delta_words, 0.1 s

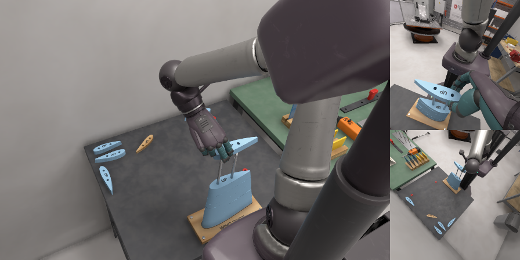R 100 649 576, 31 94 15, 45 0 -89, 23, tips 14 28 124, 23 67 125, 7 66 125, -10 43 56, -22 42 51. Base. Camera 1041, 3 71 71, 100 -4 0

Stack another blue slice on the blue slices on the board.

R down 6 near 1 close 14t502521493i499489497m500491497r500500500l500500500 B500500500
